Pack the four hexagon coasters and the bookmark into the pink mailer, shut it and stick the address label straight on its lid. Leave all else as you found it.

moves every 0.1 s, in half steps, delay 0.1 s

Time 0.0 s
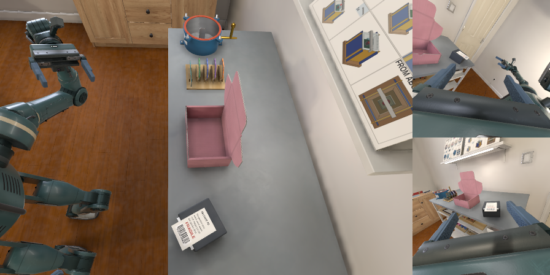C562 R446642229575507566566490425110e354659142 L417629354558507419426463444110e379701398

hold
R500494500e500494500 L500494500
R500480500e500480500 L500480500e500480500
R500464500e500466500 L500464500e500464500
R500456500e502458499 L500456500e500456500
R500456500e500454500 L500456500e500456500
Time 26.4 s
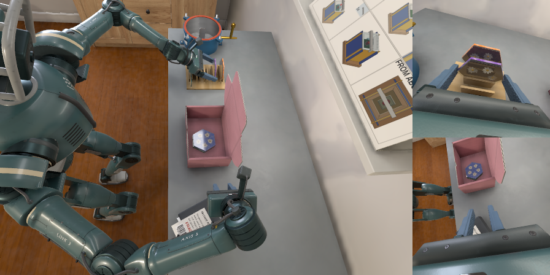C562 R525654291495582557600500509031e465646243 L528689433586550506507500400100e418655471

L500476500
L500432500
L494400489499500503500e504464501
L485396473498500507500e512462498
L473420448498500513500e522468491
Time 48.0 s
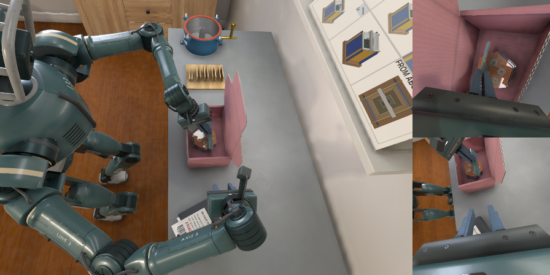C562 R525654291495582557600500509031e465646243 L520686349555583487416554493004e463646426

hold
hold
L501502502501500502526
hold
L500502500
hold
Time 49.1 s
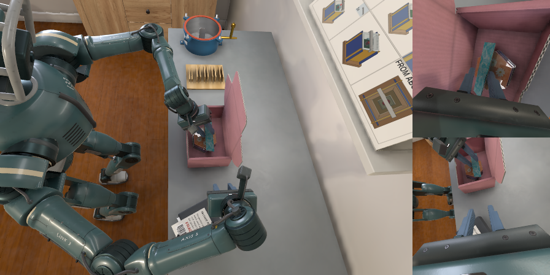C562 R525654291495582557600500509031e465646243 L519687349554583487416554493030e463646426

L475444500
L478418503498500501500
L481406512495500506500
L485416532492502513500
L491440557484504522500
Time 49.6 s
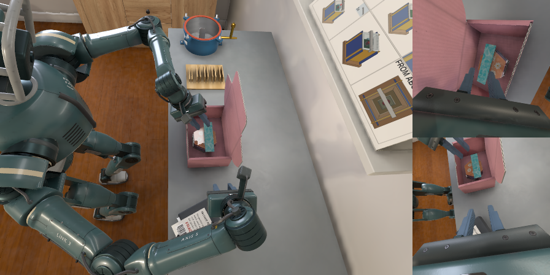C562 R525654291495582557600500509031e465646243 L513671350553583485415553493030e462639428

L497464576479506527500
L499478582478506530500
L501484582479506532500
L501484582479506532500
L501484582478506530500
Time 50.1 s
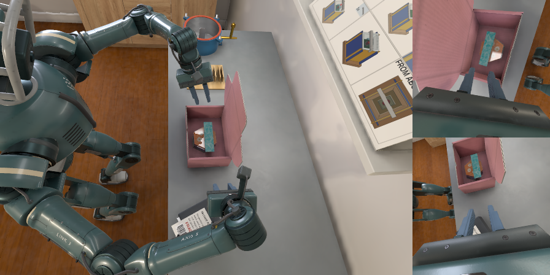C562 R525654291495582557600500509031e465646243 L513660370531590469405529490030e455639442

L503482583477506528500
R513500507 L516482583477506526500
R533500519 L535484583479504521500
R547500529498502501500 L552488578483504514500
R547500529 L565492566485502505500
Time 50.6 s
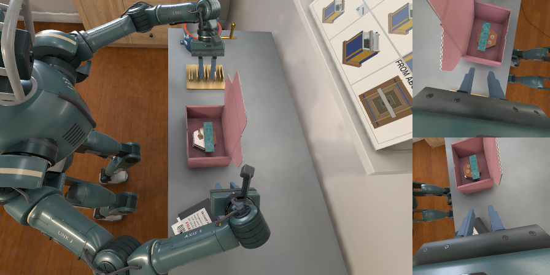C562 R529654292495582558600500509031e467645247 L517655392507586450400503492030e452641446

R539498523 L562494550490500501500
R523500514 L538496528496498499500
hold
hold
hold
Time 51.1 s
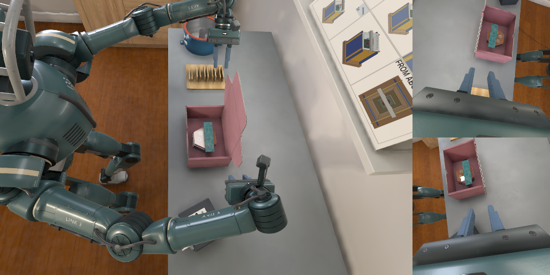C562 R537654298495582557600501508031e471639258 L529654403504581442400499492030e457637438

R515498529 L528500481
R528496556 L547500462500498500500
R521496567500498500500 L538500448
R503498562 L519500446
R494498561 L507498443
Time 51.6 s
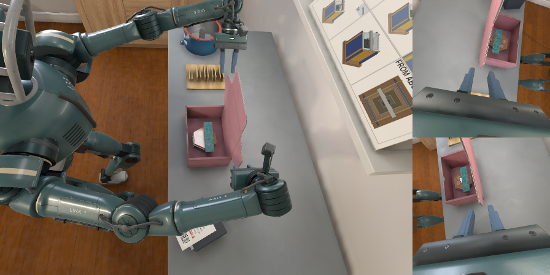C562 R541654307494582557600501509031e474635268 L535654397504582442400499492030e462634427

R495500556 L506500446
R498502534 L504502467
R499500511
hold
hold
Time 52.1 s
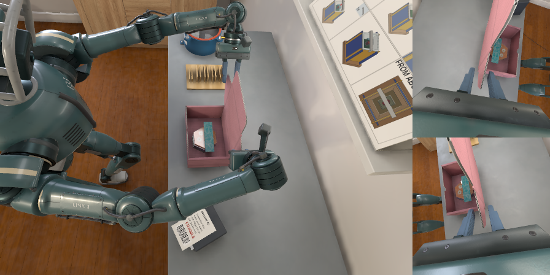C562 R540653318494582557600501509031e475636272 L536654386505582443400500491030e463634423

R500500500
hold
R500500500500500500495 L500500500500500500495
hold
R500500500500500500495
L500500500500500500495
R500500500500500500495
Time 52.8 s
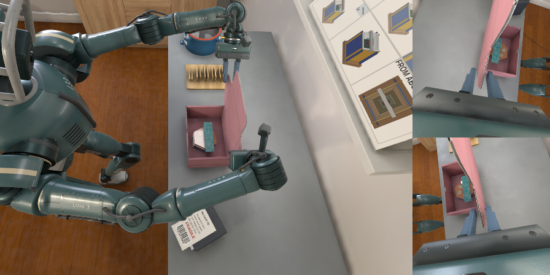C562 R540653318494582557600501509021e475636271 L536654386505582442400500491025e463634423

L500500500500500500495
R500500500500500500495
L500500500502500499495
R500500500500500500497
L500498500500500500497
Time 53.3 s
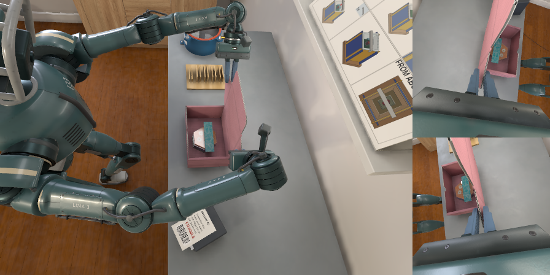C562 R540653318494582557600501509011e475636271 L536654386505582443400500491010e463634423

R500500500500500500497
L500500500500500500497
hold
hold
R498500501500508500500 L498500501500492500500
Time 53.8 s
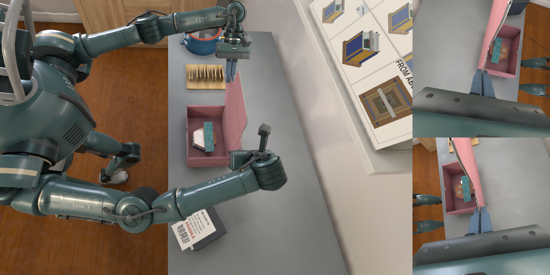C562 R540653318495582557600500509002e475636271 L536654386505582443400500491002e463634423

R494500500500520500505 L496502499500478500500
R490500501500530500500 L493502498502468499505
R488500502500534500500 L491502499502464499500
R488500502502534499500 L491502497500464500500
R489500504502534499500 L491502497500464500500
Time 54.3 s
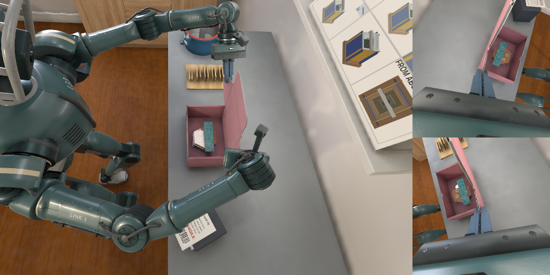C562 R538653318506582557599500489002e473642261 L535654386516582445404500471002e459638434

R489500506502534499500 L492502496500464500500
R491500505503534501500 L492502496501464502500
R491500505501534502500 L494502495501464502500
R491500505500534500500 L494502494503464501500
R492500507500534500500 L494502494502466499500
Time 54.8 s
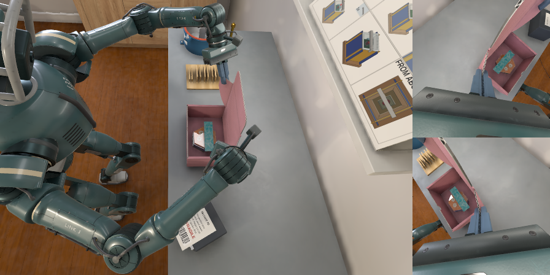C562 R535653318524582552591500458002e469646251 L532654384533581453418500442002e454640443

R492500507500536500500 L494502494502466499500
R492500507500534500500 L494502494502464499500
R492500509500534500500 L494502494502464499500e495484504
R492500509502534499500 L494502494502464499500e496482501
R492500509501534497500 L496502493500466500500
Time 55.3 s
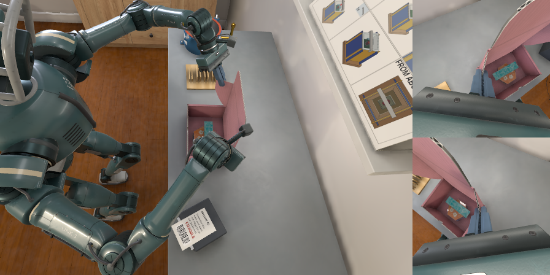C562 R533653320540582542573499431002e467645248 L530654382547581466441500419002e452638446

R492500507501534497500 L496502493500466500500
R492500509501534497500 L495502491502464499500
R492500509501534497500 L493502492501464497500
R490502509503534495500 L493502492501466496500
R490502507502534493500 L493502492500466494500
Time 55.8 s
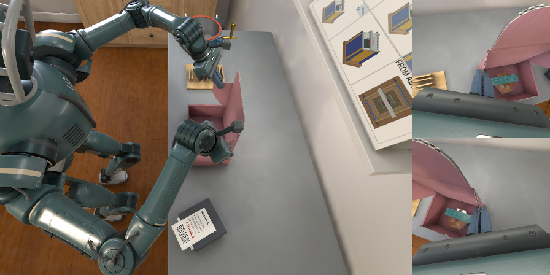C562 R531654322553580527547499412002e468644249 L528654380557580482469500405002e452635444

R488502508502532493500 L491502490501466491500
R487504506503532491500 L489504491501466489500
R483506505505530484500 L484506490501470483500
R478510505506526479500 L483510493502474479500
R478512505507522477500 L481512493500478475500
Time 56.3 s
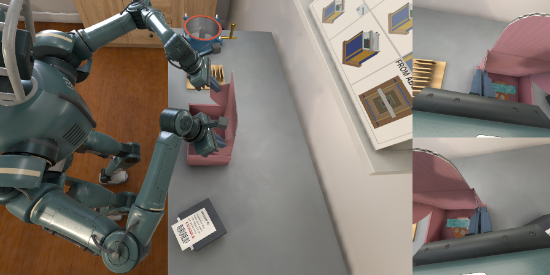C562 R527655325567574512519498402002e469643252 L525655377567574500499501400002e454633441

R478516503507518475500 L479514494502480472500
R475518501508514472500 L477516495501486470500
R472520498507508470500 L478520496502490468500
R474522498505502469500 L477524499504494467500
R476524497504500467500 L479524500506498467500
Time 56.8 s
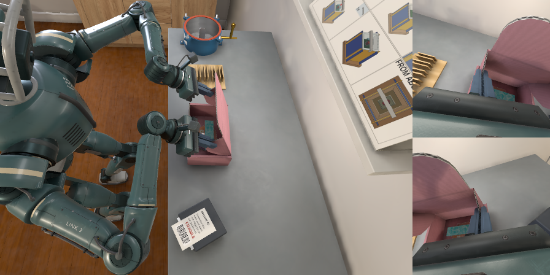C562 R520659325586550505504501400002e468650249 L518660375586551510513497401002e454638442

R478526496504500467500 L481526500508498466500e503520501
R483520499505500475500e493522492 L485522500506498473500
R491510499e497504497
hold
hold
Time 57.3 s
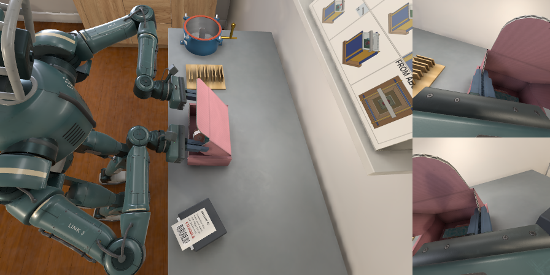C562 R516664325595530505505502400002e467654247 L514664375595531510512496401003e454641443

hold
R498500501503500501523
hold
R500500500
hold
